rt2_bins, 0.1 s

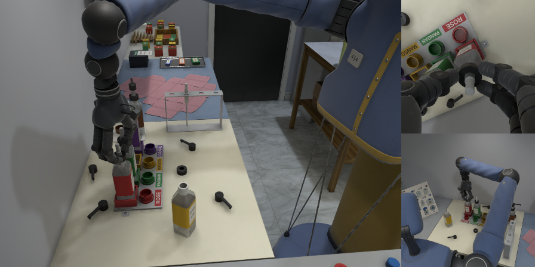R 886 -36 195, -1 -1 -100, 67 74 -2, 25, tips 0 -24 176, 15 23 177, -15 24 177. Base. Camera 848 684 710, -22 -80 -55, -96 26 0

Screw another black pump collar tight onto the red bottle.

0 128 128 128 128 128 93 238 128 128 128 128 128 128 128 128 128 128 128 128
